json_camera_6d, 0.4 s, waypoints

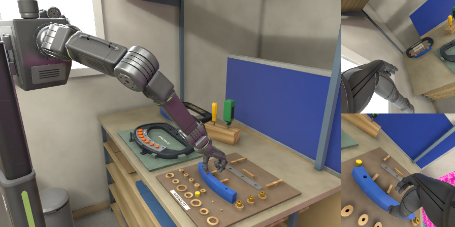R 158 209 975, 2 94 33, 92 -14 36, 39, tips 13 13 104, 20 65 105, 6 65 105, -8 34 55, -18 33 50. L -520 -384 1485, 3 94 33, -74 24 -62, 81, tips 13 10 103, 18 -89 104, 3 -90 105, -11 -90 102, -24 -88 86. Base. Camera 609, -2 -94 -33
{"right": {"position": [0.158, 0.209, 0.975], "rotation": [-0.388, -0.296, 0.873, 0.922, -0.143, 0.361], "gripper": 0.039, "thumb": [0.013, 0.013, 0.104], "index": [0.020, 0.065, 0.105], "middle": [0.006, 0.065, 0.105], "ring": [-0.008, 0.034, 0.055], "little": [-0.018, 0.033, 0.050]}, "left": {"position": [-0.520, -0.384, 1.485], "rotation": [0.667, 0.232, -0.708, -0.744, 0.241, -0.622], "gripper": 0.081, "thumb": [0.013, 0.010, 0.103], "index": [0.018, -0.089, 0.104], "middle": [0.003, -0.090, 0.105], "ring": [-0.011, -0.090, 0.102], "little": [-0.024, -0.088, 0.086]}, "base": [0.000, 0.000, 0.000]}

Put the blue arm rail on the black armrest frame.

{"right": {"position": [0.154, 0.242, 0.998], "rotation": [-0.387, -0.300, 0.872, 0.922, -0.149, 0.358], "gripper": 0.040, "thumb": [0.013, 0.013, 0.104], "index": [0.020, 0.065, 0.105], "middle": [0.006, 0.065, 0.105], "ring": [-0.008, 0.034, 0.054], "little": [-0.018, 0.033, 0.050]}, "left": {"position": [-0.520, -0.384, 1.485], "rotation": [0.667, 0.232, -0.708, -0.744, 0.242, -0.622], "gripper": 0.081, "thumb": [0.013, 0.010, 0.103], "index": [0.018, -0.089, 0.104], "middle": [0.003, -0.090, 0.105], "ring": [-0.011, -0.090, 0.102], "little": [-0.024, -0.088, 0.086]}, "base": [0.000, 0.000, 0.000]}
